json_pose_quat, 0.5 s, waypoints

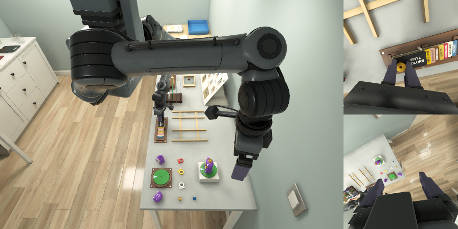R 541 -374 659, 0 0 -100, 0 -100 0, 94. L 70 233 47, 0 0 -100, -19 -98 0, 23. Base. Camera 468 -675 1109, -23 66 -72, 96 28 -5
{"right": {"position": [0.541, -0.374, 0.659], "rotation": [0.000, 1.000, 0.000, 0.000], "gripper": 0.094}, "left": {"position": [0.070, 0.233, 0.047], "rotation": [0.000, -0.995, 0.096, -0.001], "gripper": 0.023}, "base": [0.000, 0.000, 0.000]}

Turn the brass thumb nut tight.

{"left": {"rotation": [0.001, -0.971, 0.240, -0.002], "gripper": 0.034}}
